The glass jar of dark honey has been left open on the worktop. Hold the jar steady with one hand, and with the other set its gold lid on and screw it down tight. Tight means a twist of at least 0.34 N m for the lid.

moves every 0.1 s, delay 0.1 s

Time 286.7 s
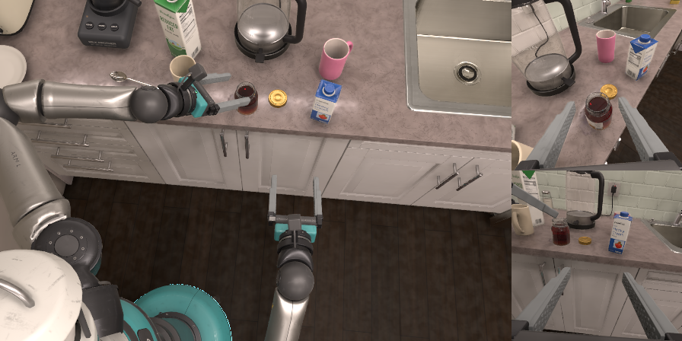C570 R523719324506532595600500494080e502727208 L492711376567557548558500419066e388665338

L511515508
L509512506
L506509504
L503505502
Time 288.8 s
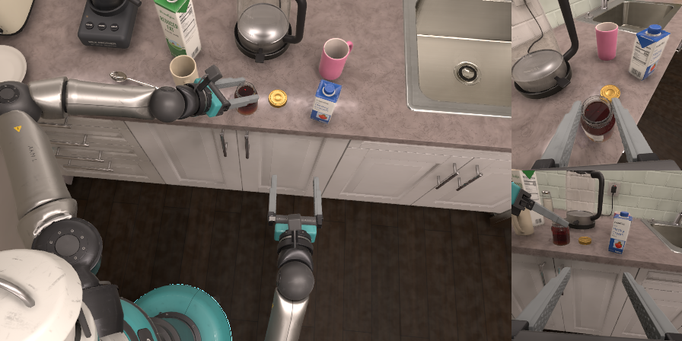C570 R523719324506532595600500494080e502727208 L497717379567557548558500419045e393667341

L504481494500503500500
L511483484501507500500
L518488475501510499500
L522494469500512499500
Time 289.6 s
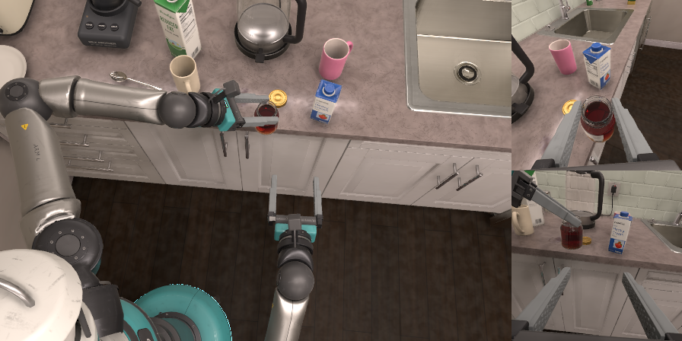C570 R523719324506532595600500494080e502727208 L512711358578557526532500405045e399669343

L522501466500513500500
L522502468500513500500
L520502470500512499500
L516501475500509499500
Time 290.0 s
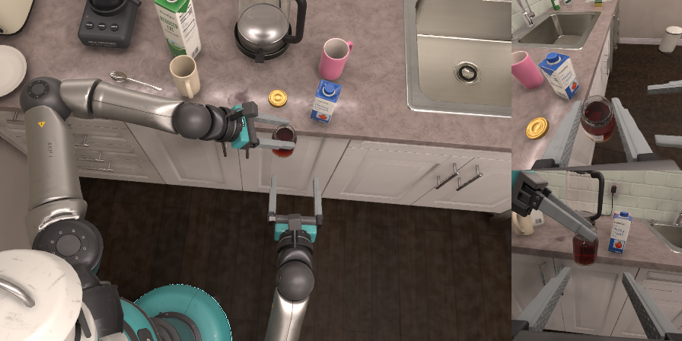C570 R523719324506532595600500494080e502727208 L522712344581557511513500401045e407672346

L512500481500507500500
L508500488500505500500
L505499493500503500500
L502499496
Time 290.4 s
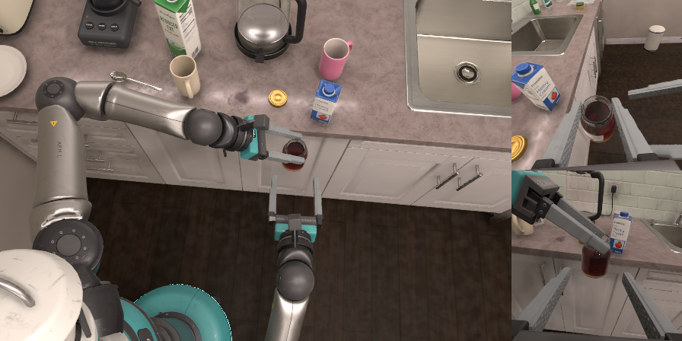C570 R523719324506532595600500494080e502727208 L526713338582558504505500400045e411674347

hold
hold
R500501504500500500492
R501502509
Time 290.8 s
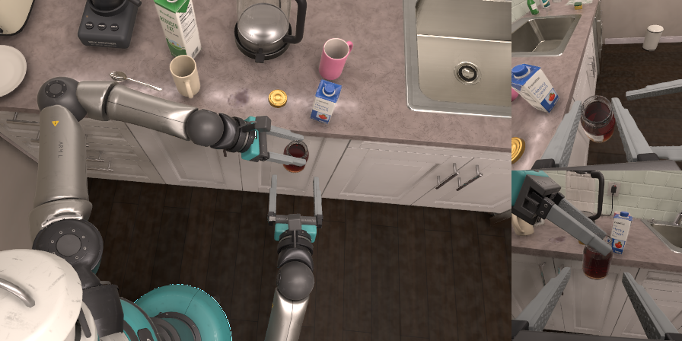C570 R523719324506532595600500494079e502727209 L527713337582558504505500400045e411674347

R502503518
R502504525
R502507529 L500499500
R502509530
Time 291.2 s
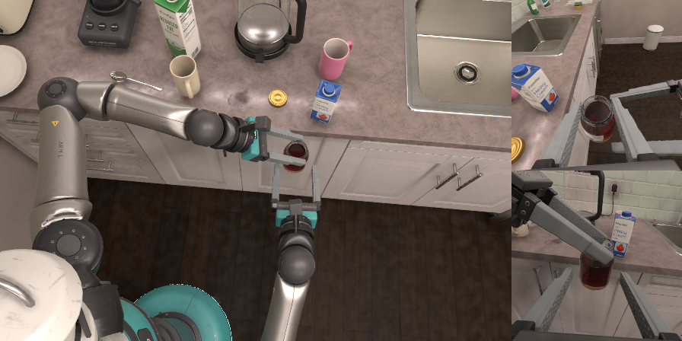C570 R524722336505532595600500494072e502723217 L527713338582558504505500400045e411674347

R501508524
R500505516
R500503508
R501501504
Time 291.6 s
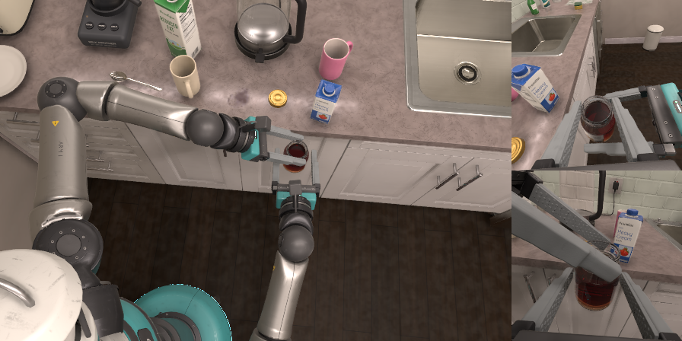C570 R524724343506532595600500494072e501721224 L527713338582558504505500400045e411674347

hold
hold
R500500500500500500460
R500500500500500500460
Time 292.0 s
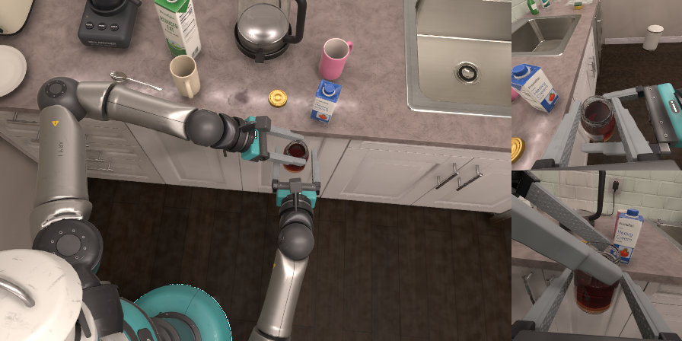C570 R525724343506532595600500494062e501720224 L527713338582558504505500400045e411674347

R500500500500500500460
R500500499500500500460
R500500499500500500490
R500500500500500500490
R500500500500500500490
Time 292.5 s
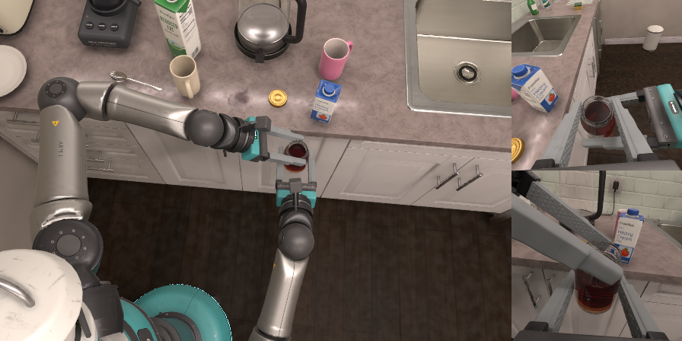C570 R525724343506532595600500494056e501720224 L527713337582557504505500400045e411674347

hold
hold
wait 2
L500500500501501500516
hold
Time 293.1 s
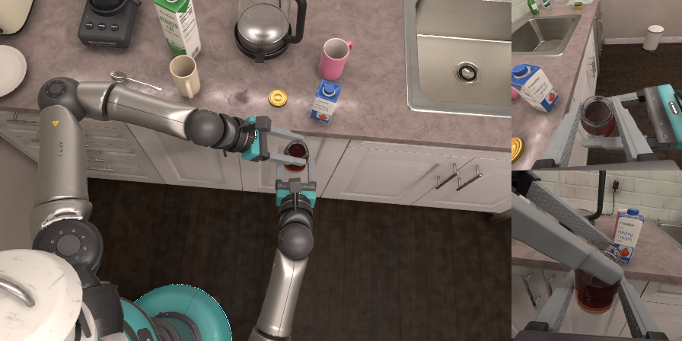C570 R525724343506532595600499494056e501720224 L527713338582557504505500400046e412674347

hold
hold
L499498500
L498492500
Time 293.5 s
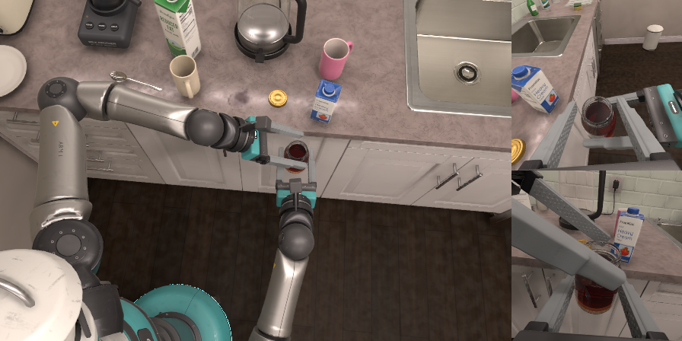C570 R525724343505532595600500494056e501720224 L527712338582557504504501400061e411674347

L496486503499499502500
L494482507498497507500
L492481513497495512500
L491482520497495516500
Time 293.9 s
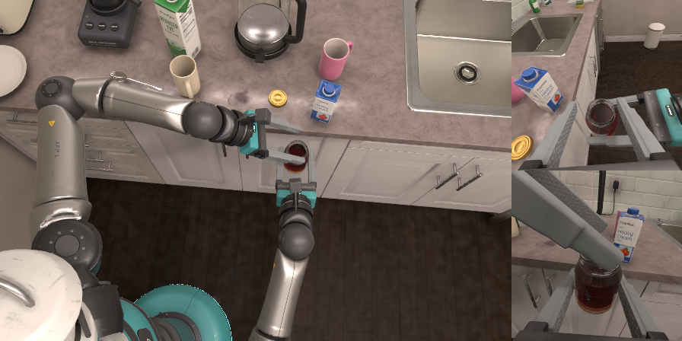C570 R525724343506532595600500494056e501720224 L524705341576565506509498400061e413673347

L490485526496495517500
Re499500500 L490491529496494516500e521495502
L490497531497494516500e524495502
L491501533497494517500e526497502
